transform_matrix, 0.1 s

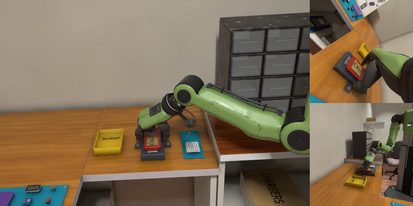R 606 -190 36, 20 -36 -91, 89 45 2, 42, tips 15 8 125, 15 86 126, 6 44 74, -10 40 66. Base. Camera 208 530 560, 42 -79 -44, -89 -44 -6
matrix: -0.403 0.893 0.201 0.606 0.816 0.449 -0.364 -0.190 -0.415 0.017 -0.910 0.036; gripper: 0.042; thumb: 0.015 0.008 0.125; index: 0.015 0.086 0.126; middle: 0.006 0.044 0.074; ring: -0.010 0.040 0.066
base: 0.000 0.000 0.000

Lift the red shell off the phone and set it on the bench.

matrix: -0.403 0.893 0.202 0.606 0.816 0.450 -0.363 -0.190 -0.415 0.018 -0.910 0.036; thumb: 0.015 0.009 0.125; index: 0.015 0.085 0.126; middle: 0.006 0.044 0.075
